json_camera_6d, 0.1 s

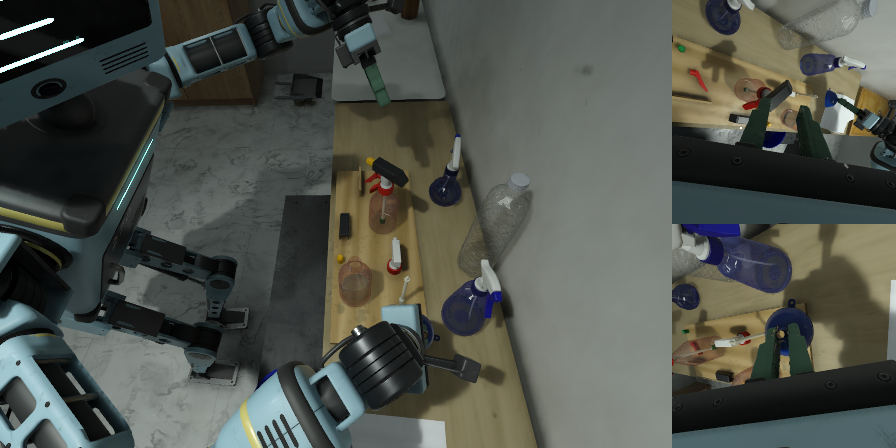R 137 182 570, 43 14 89, 7 98 -18, 11. L 87 -237 655, 43 83 35, -3 41 -91, 31. Base. Camera 720, -5 -58 -81
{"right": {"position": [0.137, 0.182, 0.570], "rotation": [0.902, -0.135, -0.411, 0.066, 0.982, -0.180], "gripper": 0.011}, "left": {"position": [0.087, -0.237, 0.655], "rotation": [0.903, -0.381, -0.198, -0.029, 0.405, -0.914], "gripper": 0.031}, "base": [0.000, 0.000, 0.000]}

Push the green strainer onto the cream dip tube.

{"right": {"position": [0.172, 0.217, 0.588], "rotation": [0.874, -0.328, -0.358, 0.162, 0.893, -0.420], "gripper": 0.008}, "left": {"position": [0.112, -0.247, 0.695], "rotation": [0.912, -0.275, -0.303, -0.100, 0.570, -0.816], "gripper": 0.031}, "base": [0.000, 0.000, 0.000]}
